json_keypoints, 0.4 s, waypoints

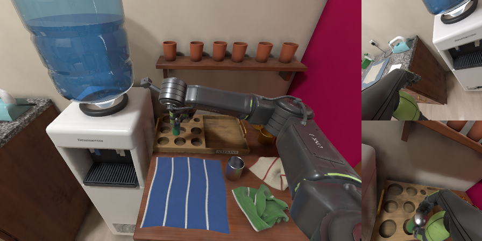R 552 -264 154, 19 10 -98, 53 -85 1, 25, tips 15 25 124, 24 65 125, 6 65 125, -10 43 56, -22 42 51. L 427 284 255, 0 0 -100, -100 0 0, 96, tips 15 12 123, 21 -106 124, 4 -106 125, -13 -107 122, -28 -104 102. Base. Head -28 38. Camera 99 -40 554, 69 -37 -62, -47 -88 0
{"right": {"points": [530.3, -276.3, 271.4, 540.6, -244.7, 153.9, 564.3, -282.8, 154.3], "thumb": [14.9, 25.4, 124.2], "index": [23.5, 65.3, 125.3], "middle": [6.1, 65.1, 125.2], "ring": [-10.4, 42.5, 55.5], "little": [-21.9, 41.6, 50.7]}, "left": {"points": [427.4, 284.4, 374.9, 369.1, 284.2, 255.0, 485.1, 284.2, 254.7], "thumb": [15.0, 12.0, 123.1], "index": [21.1, -105.6, 124.2], "middle": [4.0, -106.2, 125.3], "ring": [-12.6, -106.9, 121.5], "little": [-28.1, -104.4, 102.2]}, "base": [0.0, 0.0, 0.000], "head": [-0.488, 0.665]}

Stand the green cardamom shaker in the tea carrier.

{"right": {"points": [565.2, -334.5, 261.9, 578.3, -308.7, 144.5, 594.9, -333.7, 144.7], "thumb": [16.1, 42.6, 119.5], "index": [22.8, 56.4, 123.4], "middle": [5.9, 57.1, 122.2], "ring": [-10.6, 42.8, 55.2], "little": [-21.5, 41.5, 50.7]}, "left": {"points": [427.1, 284.0, 375.1, 368.8, 283.8, 255.2, 484.8, 283.8, 255.0]}, "head": [-0.488, 0.666]}
